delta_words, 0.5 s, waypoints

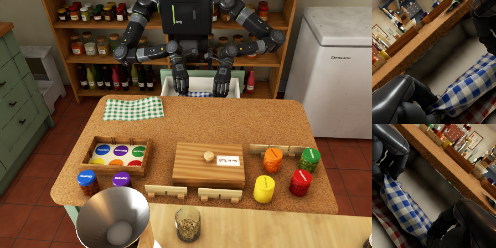R -31 809 1173, 6 96 -27, 22 -28 -94, 0, tips 15 44 123, 19 57 126, 4 56 125, -13 50 122, -28 52 109. L 126 817 1142, -9 95 -28, 30 30 91, 0, tips 16 -46 122, 22 -58 125, 4 -56 125, -13 -52 122, -28 -53 109. Base. Camera 1590, -2 66 75, 100 3 0

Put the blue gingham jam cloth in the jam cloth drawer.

R right 1 down 17 away 10 tipaway 1t504524487i501482493m501492496r500500500l500500500 L right 1 down 13 away 8 tipaway 0t503477488i498517493m500507497r500500500l500499500 B500500500
